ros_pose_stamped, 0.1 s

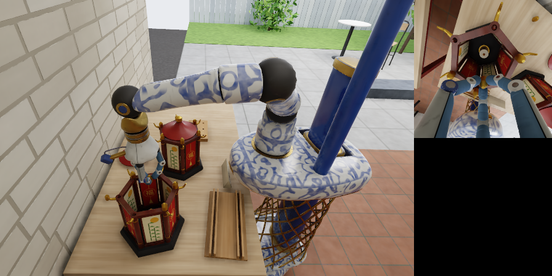R 520 160 251, -8 0 -100, -18 -98 1, 12, tips 0 -13 146, 13 7 146, -12 7 146. Base. Camera 454 663 765, -16 -79 -60, -99 17 4
pose: {position: {x: 0.5197, y: 0.1599, z: 0.2506}, orientation: {x: 0.995, y: -0.091, z: -0.041, w: 0.003}}
gripper: {position: 0.0122}
thumb: {thumb_x: 0.0000, thumb_y: -0.0131, thumb_z: 0.1462}
index: {index_x: 0.0127, index_y: 0.0075, index_z: 0.1458}
middle: {middle_x: -0.0124, middle_y: 0.0074, middle_z: 0.1462}
base: {forward: 0.0000, left: 0.0000, turn_left: 0.000}

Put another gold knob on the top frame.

pose: {position: {x: 0.5200, y: 0.1600, z: 0.2504}, orientation: {x: 0.995, y: -0.091, z: -0.041, w: 0.004}}
gripper: {position: 0.0000}
thumb: {thumb_x: 0.0000, thumb_y: -0.0047, thumb_z: 0.1422}
index: {index_x: 0.0029, index_y: 0.0023, index_z: 0.1409}
middle: {middle_x: -0.0015, middle_y: 0.0010, middle_z: 0.1403}
base: {forward: 0.0169, left: -0.0039, turn_left: -0.001}
